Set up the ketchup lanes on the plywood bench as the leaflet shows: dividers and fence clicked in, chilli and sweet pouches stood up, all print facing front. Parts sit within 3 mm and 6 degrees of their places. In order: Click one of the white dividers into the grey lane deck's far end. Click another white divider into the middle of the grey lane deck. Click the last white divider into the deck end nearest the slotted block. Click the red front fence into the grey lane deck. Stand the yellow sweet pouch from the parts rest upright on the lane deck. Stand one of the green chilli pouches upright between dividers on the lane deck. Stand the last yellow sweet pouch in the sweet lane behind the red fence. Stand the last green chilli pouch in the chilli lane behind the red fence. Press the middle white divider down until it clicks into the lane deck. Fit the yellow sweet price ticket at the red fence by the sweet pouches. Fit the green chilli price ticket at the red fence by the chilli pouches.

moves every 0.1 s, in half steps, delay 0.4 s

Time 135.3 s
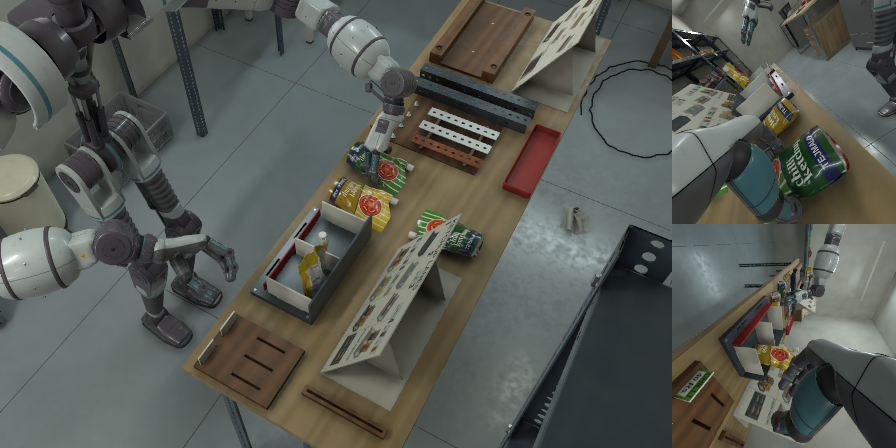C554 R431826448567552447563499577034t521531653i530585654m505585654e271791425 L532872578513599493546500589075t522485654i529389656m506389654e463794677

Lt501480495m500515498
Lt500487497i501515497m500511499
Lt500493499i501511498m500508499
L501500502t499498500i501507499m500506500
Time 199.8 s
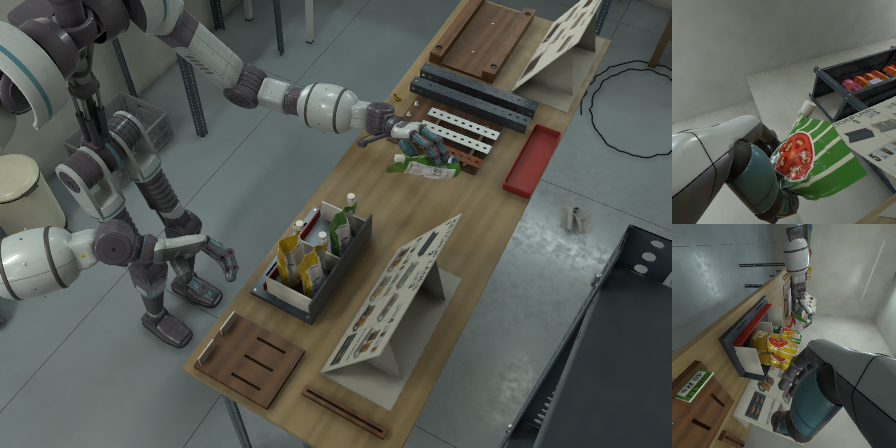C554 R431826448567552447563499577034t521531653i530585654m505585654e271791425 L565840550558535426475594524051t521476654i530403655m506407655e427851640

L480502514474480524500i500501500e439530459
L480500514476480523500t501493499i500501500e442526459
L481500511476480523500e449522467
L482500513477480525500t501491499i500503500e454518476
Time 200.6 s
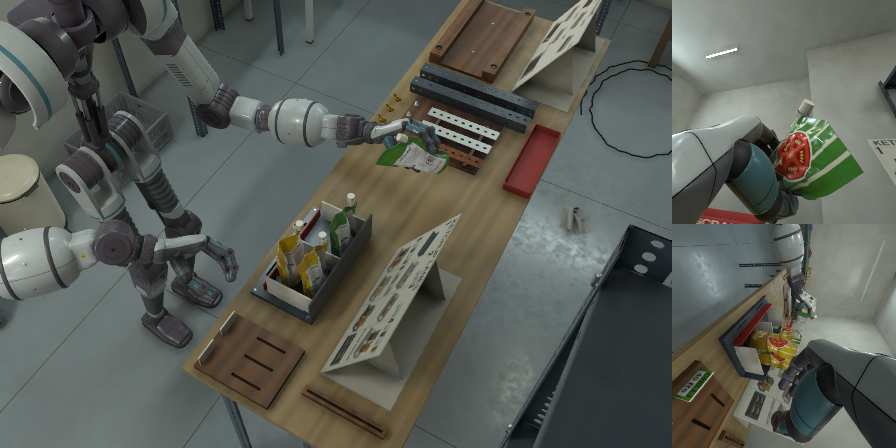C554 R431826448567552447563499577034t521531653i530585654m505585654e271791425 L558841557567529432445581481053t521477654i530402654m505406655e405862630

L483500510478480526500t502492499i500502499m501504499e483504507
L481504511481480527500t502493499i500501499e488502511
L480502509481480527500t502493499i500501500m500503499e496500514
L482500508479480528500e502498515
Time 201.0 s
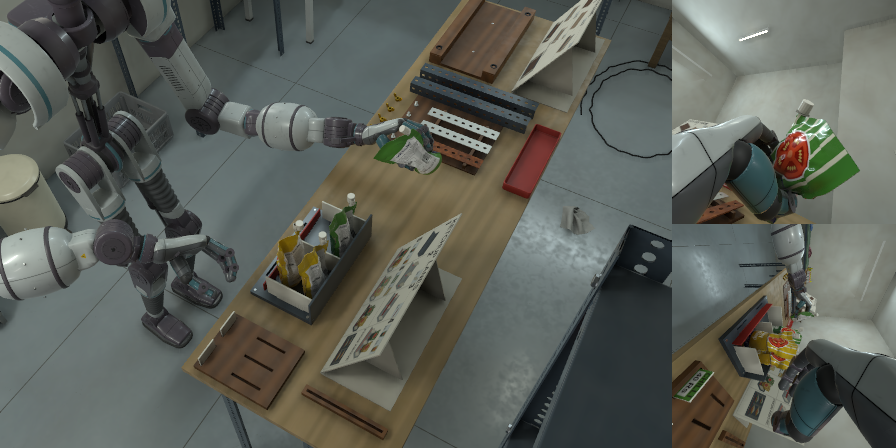C554 R431826448567552447563499577034t521531653i530585654m505585654e271791425 L555842559570531435436568463049t520475653i529404655m505406655e397864627

L482502508479482528500t502491499i500503500m500504499e506498515
L483502510480482525500t502488499i500505500m500505499e510496513
L483506510481482527500t502486499i501506500m501506499e511496512
L483506510481482527500e514496508
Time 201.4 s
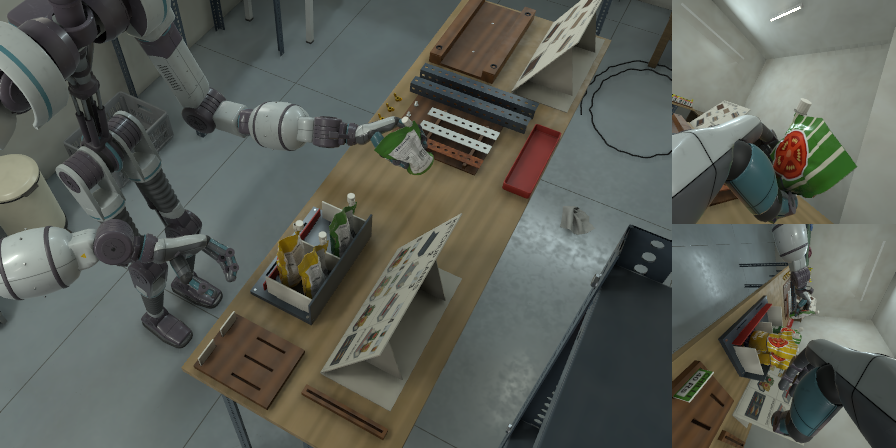C554 R431826448567552447563499577034t521531653i530585654m505585654e271791425 L551843561572535441431545443052t520476653i529402654m506406655e394865628

L483510510479482528500t502490499i500504500e517496506
L483516510481480527500t502493499i500503500m500505499e517496506
L483522507482482524500t502494499i500503500e516494504
L488530507486488520500t502495499i500502499m500504499e504498500
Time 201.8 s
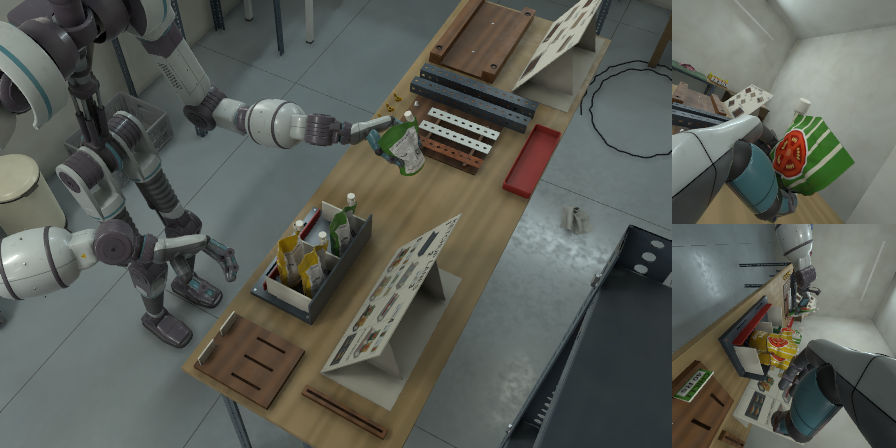C554 R431826448567552447563499577034t521531653i530585654m505585654e271791425 L548844563573539444433525430050t520474653i529403655m505405655e395864631

L493536504492494514500e494502494
L497528502497496506500t501494499e494502494
L498512501i500502500e498500497
Lt502492499i501504500m500505499e499500498
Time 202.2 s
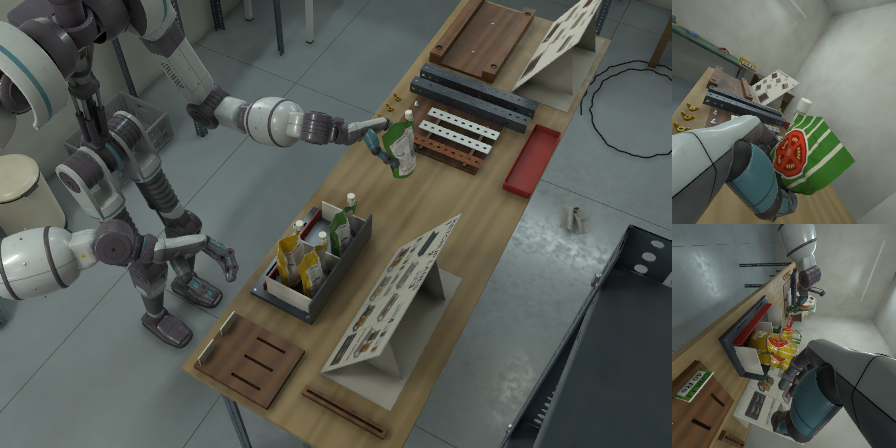C554 R431826448567552447563499577034t521531653i530585654m505585654e271791425 L544848565573544447440502420051t520474654i530402655m506405655e398864632

L498500501501500502500t502490499i500505500m500506499
Lt502488499i500506500
Lt502489499
Lt502491499i500504500
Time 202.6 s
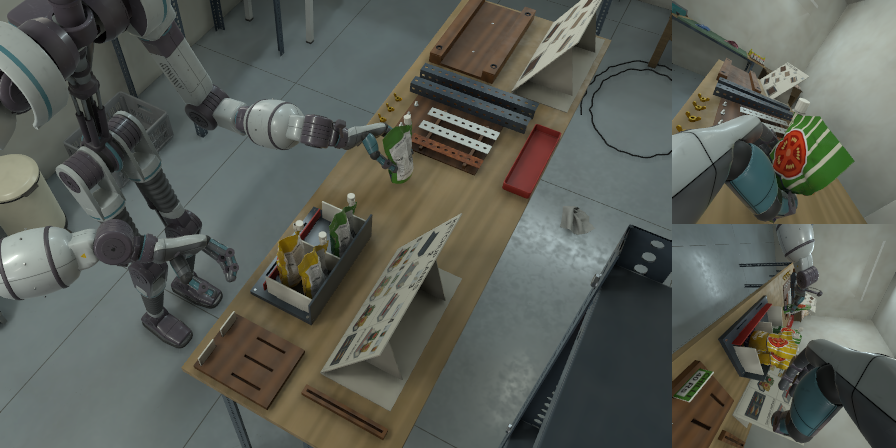C554 R431826448567552447563499577034t521531653i530585654m505585654e271791425 L543853566572546448443496418053t520476653i529401654m506405655e397864631

Lt501493499i500503500m500505499
Lt501494499i501502500m500504499
L500508500t501495499
L500518500
L498524501e497500511
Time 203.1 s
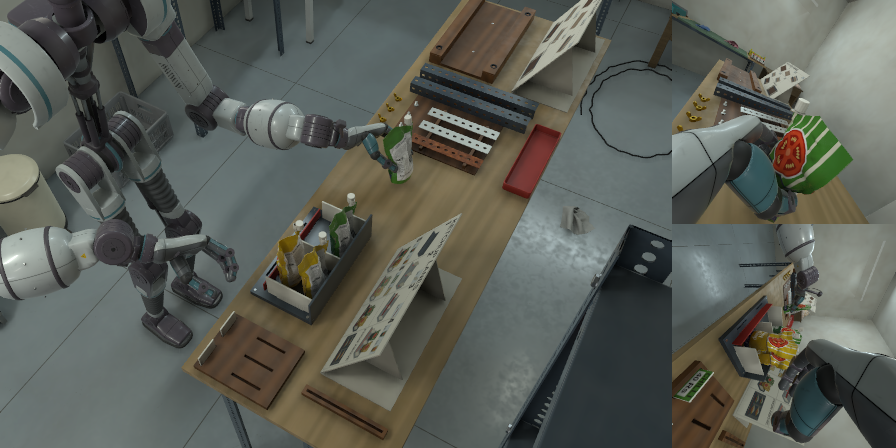C554 R431826448566552447563499577034t521531653i530585654m505585654e271791425 L543854566572547448443495418050t520474654i529402655m505405655e397864631

L498520501e502498520
L498512501t502492499i500504499e504498516
L498506501t502491499m501505499
Lt502490499
Li500504500
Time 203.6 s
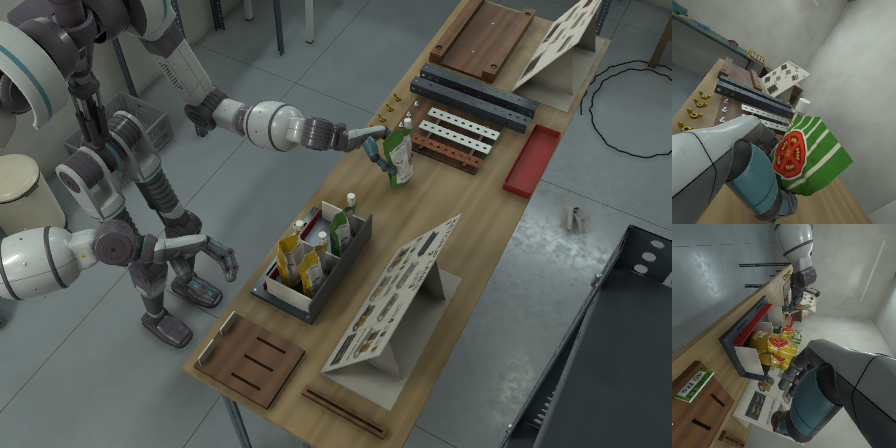C554 R431826448566552447563499577034t521531653i530585654m505585654e271791425 L543857566572547448443495418053t520476653i530402655m505405655e396864631

hold
L500498500
Lt502493499i500503500
L500500500
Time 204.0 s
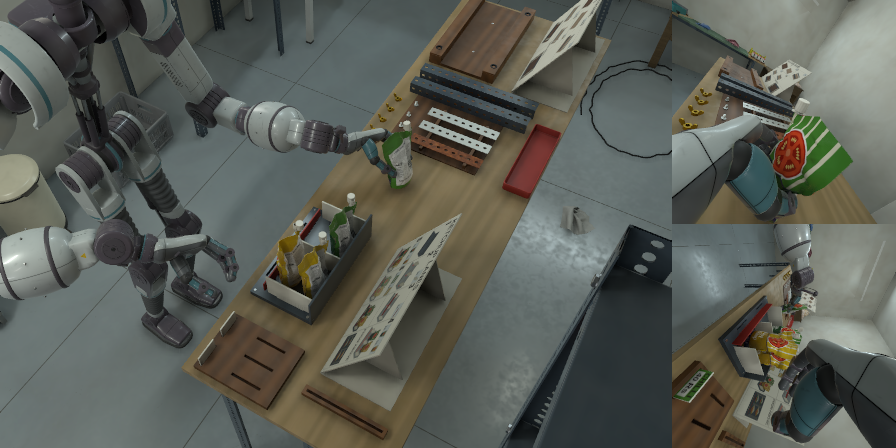C554 R431826448567552447563499577034t521531653i530585654m505585654e271791425 L543859566572547448443496418052t520475653i530402654m506405655e397864633

L498504501t502494500i500502500
L498508501m500504499
L498508501
L500508500
L500508500
L498508501
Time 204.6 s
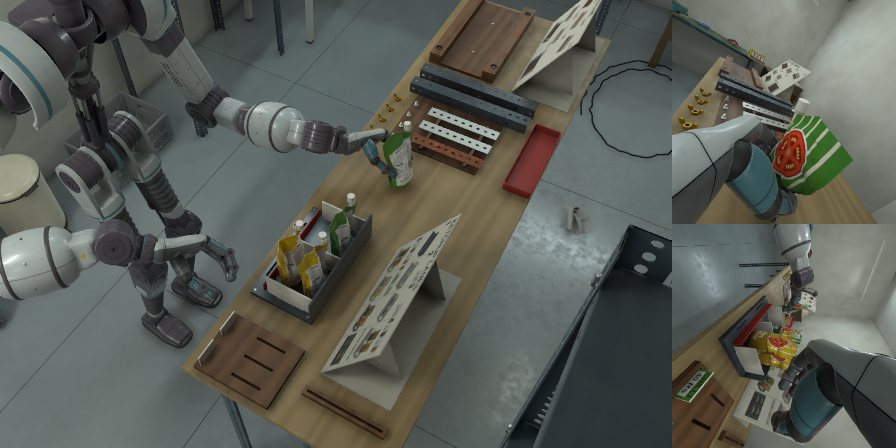C554 R431826448566552447563499577034t521531653i530585654m505585654e271791425 L543860566572547448443496418052t520476653i529402655m506405655e397864633

L498508501t501494499
L498508501
L499510498
L499510498t501492499
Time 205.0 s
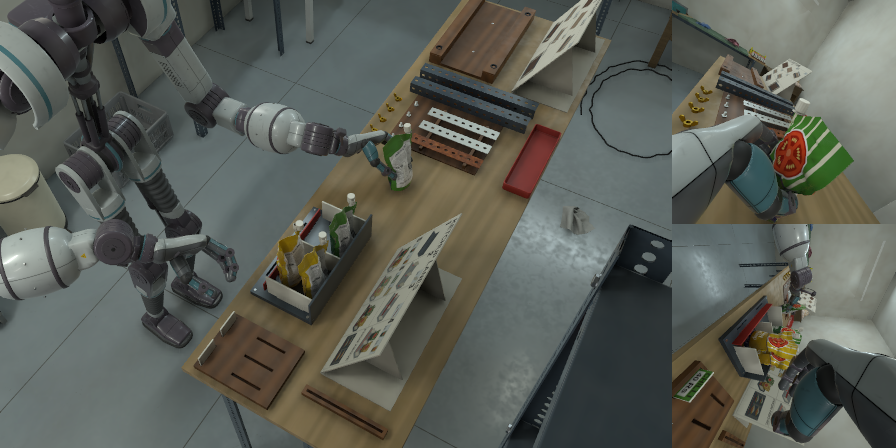C554 R431826448566552447563499577034t521531653i530585654m505585654e271791425 L543862566572547448443496418053t520476654i529401655m506405655e396864633

L500496500t501490499i500505500m500505499
hold
hold
Li500504499
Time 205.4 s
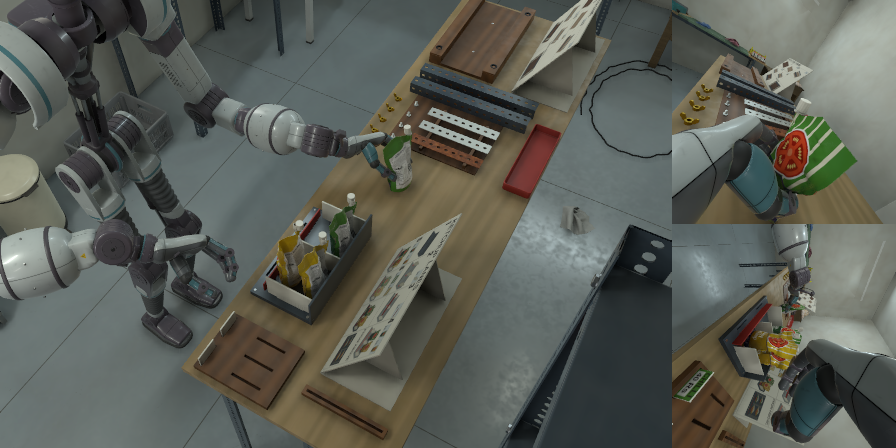C554 R431826448567552447563499577034t521531653i530585654m505585654e271791425 L543863566572547448443496418053t521476654i529401655m506405655e396864633

Lm500505499
hold
Lt500492499
Lt500493499i500502500
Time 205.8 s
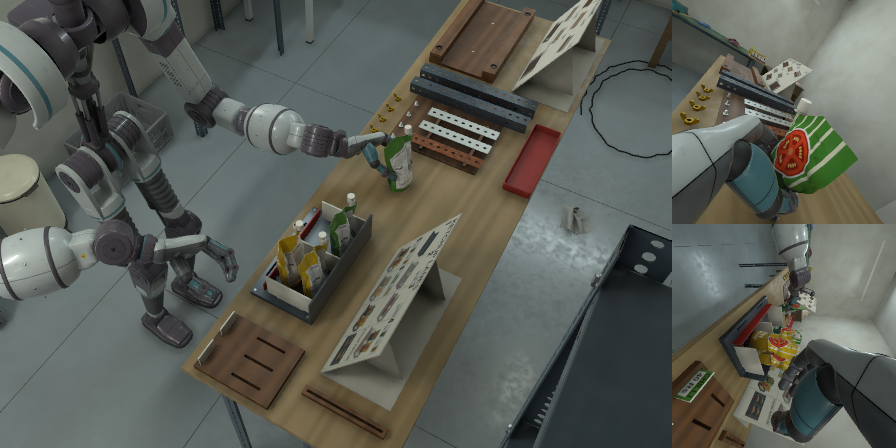C554 R431826448566552447563499577034t521531653i530585654m505585654e271791425 L543863566572547448443496418051t521475654i529402655m506405655e396864633

Lt500494499m500504499
hold
Lt500495499
hold
Lt501493499
L500502500t501494500i500502500m500503500
Lt500507502i500492502m500491501
L500504500t500526501i500480502m500474501
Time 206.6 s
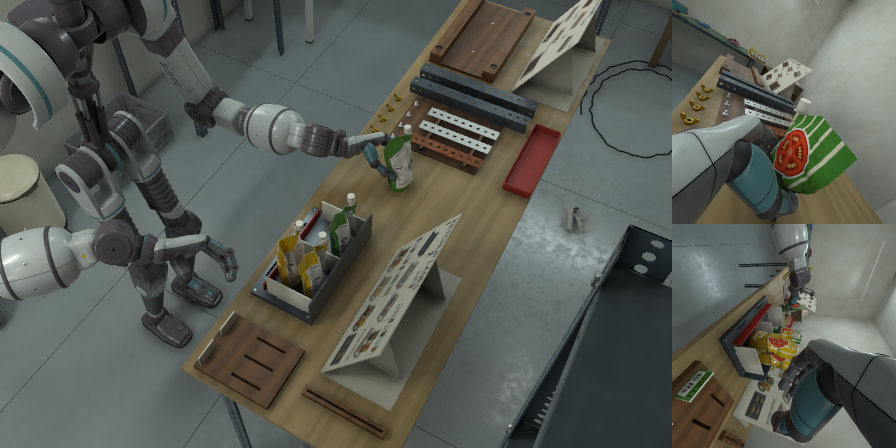C554 R431826448567552447563499577034t521531653i530585654m505585654e271791425 L543863566572547448443496418052t521476654i529402655m506405655e396864633

L498502501t501534498i500476500m500467499
L498500501t501529496i501478496m500474498
hold
Lt500505498i500495498
hold
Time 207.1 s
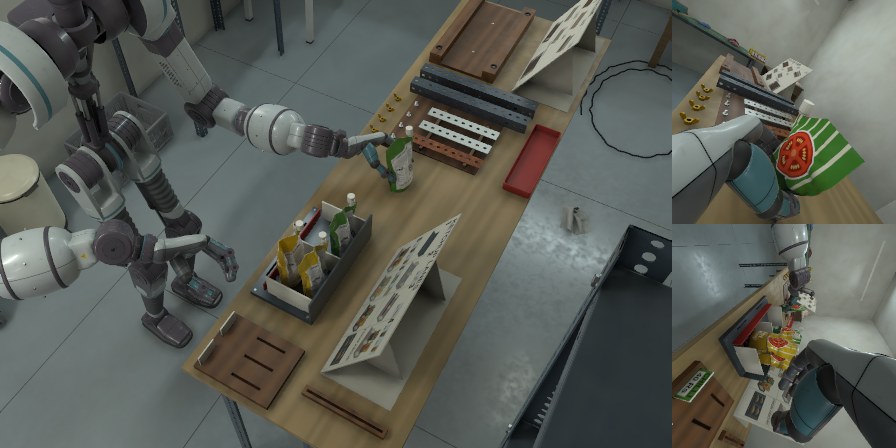C554 R431826448567552447563499577034t521531653i530585654m505585654e271791425 L543863566572547448443496418072t521486655i529392657m506395656e396864633

hold
hold
hold
hold
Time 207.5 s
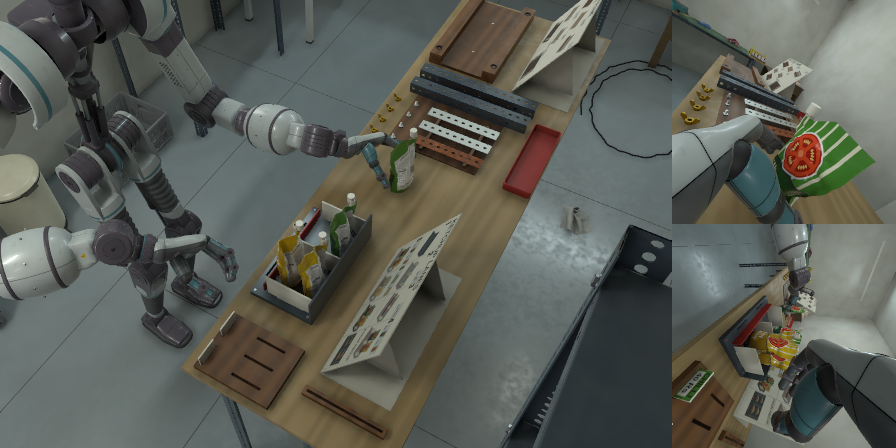C554 R431826448567552447563499577034t521531653i530585654m505585654e271791425 L543863566572547448443496418119t522513652i530375655m506370654e396864634

hold
hold
hold
hold
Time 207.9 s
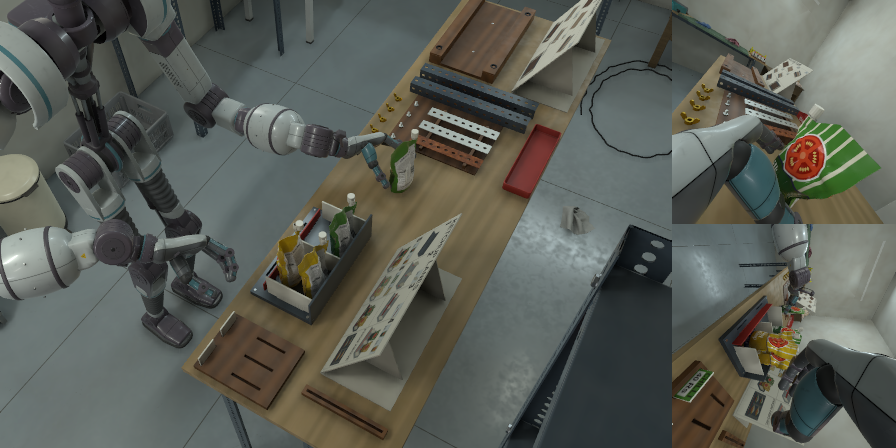C554 R431826448567552447563499577034t521531653i530585654m505585654e271791425 L543863566572547448443496418119t522513651i529375655m506370654e396864634

hold
hold
hold
hold
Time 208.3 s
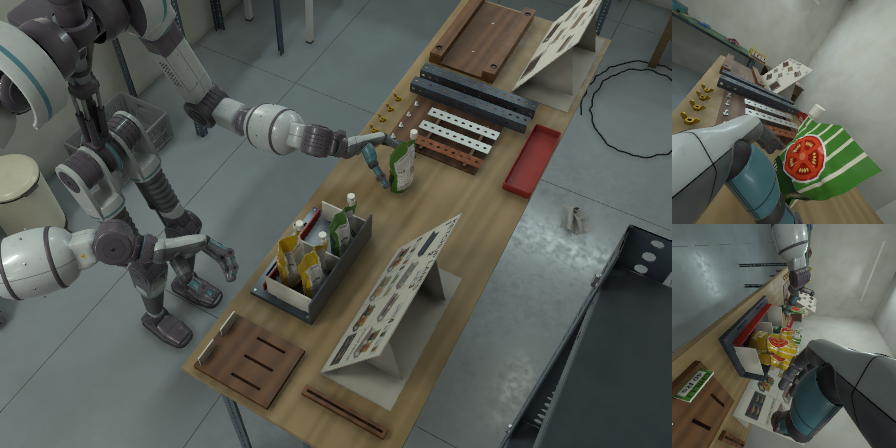C554 R431826448567552447563499577034t521531653i530585654m505585654e271791425 L543863566572547448443496418119t522513651i529375655m506370654e396864634

L491490505
L482478513
L474468519
L470462524501500497500
